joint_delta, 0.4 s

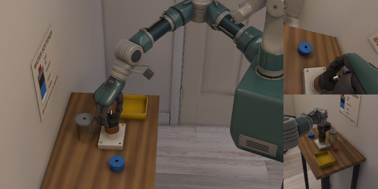R joints 106 25 -108 100 106 -40 -7, 518 100 85, -1 0 -100, 25 97 0, 42, tips 15 19 124, 24 76 125, 6 76 125, -10 40 64, -21 40 57. Torso joints 634. Base. Camera -75 1007 985, 38 -71 -60, -88 -47 0

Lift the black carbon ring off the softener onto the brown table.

R512503516498514479498484t501515497i499490499m500491498r500500495l501501497 B500500500
